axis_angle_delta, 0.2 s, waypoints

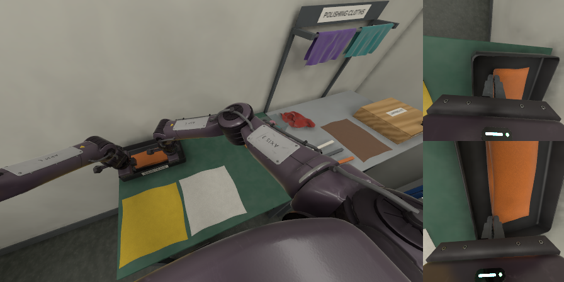R 627 -13 26, 31 0 -95, 95 -1 31, 2. L 633 196 27, 31 -1 -95, 95 -2 31, 2. Base. Camera 130 -29 683, 60 -25 -76, -38 -92 0

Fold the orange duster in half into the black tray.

right position: 0.0 0.0 0.0; rotation: -0.52 0.85 0.02 0.3; gripper: 0.0
left position: -0.1 0.1 -0.1; rotation: 0.89 0.12 0.45 0.1; gripper: 0.0
base: 0.0 0.0 0.0
